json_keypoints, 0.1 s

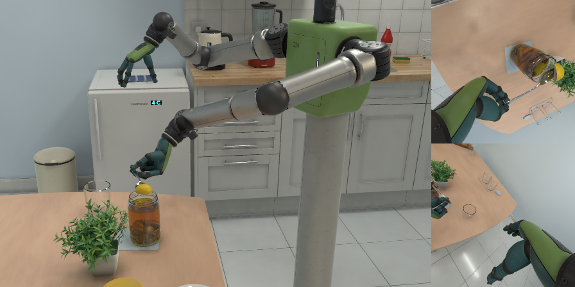R 576 -327 368, 0 0 -100, 100 5 0, 96, tips 15 -12 123, 21 106 124, 4 106 125, -13 107 122, -28 104 102. L 708 -43 169, 100 1 -10, 10 -7 99, 0, tips 14 -41 124, 23 -53 125, 6 -51 125, -10 -43 56, -22 -42 51. Camera 1178 1304 771, -46 -82 -34, -88 48 1
{"right": {"points": [576.1, -327.4, 487.8, 518.1, -330.0, 367.8, 634.0, -324.7, 367.7], "thumb": [14.9, -12.0, 123.1], "index": [21.1, 105.6, 124.2], "middle": [3.9, 106.3, 125.3], "ring": [-12.5, 106.7, 121.6], "little": [-28.1, 104.4, 102.2]}, "left": {"points": [588.4, -44.7, 180.4, 708.8, -43.8, 178.7, 706.9, -42.4, 158.8], "thumb": [14.4, -41.3, 123.5], "index": [23.5, -52.6, 124.9], "middle": [6.4, -51.5, 124.8], "ring": [-9.9, -43.4, 55.6], "little": [-21.8, -41.8, 50.7]}}

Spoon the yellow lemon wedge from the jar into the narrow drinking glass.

{"right": {"points": [576.1, -327.2, 487.8, 518.1, -329.8, 367.9, 634.0, -324.5, 367.8]}, "left": {"points": [582.7, -44.2, 176.1, 703.0, -47.4, 175.8, 701.4, -43.9, 156.1], "thumb": [15.6, -77.3, 102.5], "index": [18.8, -33.0, 115.1], "middle": [4.8, -34.5, 114.3], "ring": [-10.0, -43.7, 55.4], "little": [-21.4, -41.7, 50.7]}}
